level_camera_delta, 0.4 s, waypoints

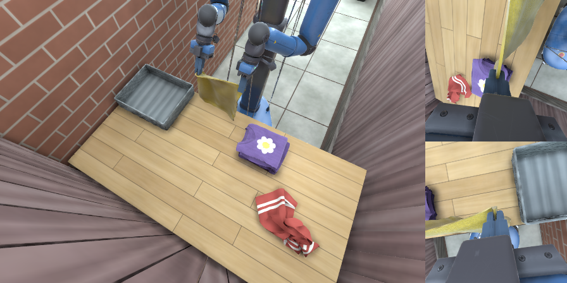R -86 692 674, -23 88 -40, -87 0 50, 4. L 106 692 563, -19 92 -33, 46 39 80, 3. Base. Camera 977, -3 91 41, 100 3 0

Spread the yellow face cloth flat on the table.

R502536503500500500496 L502536503500500500498 B500500500
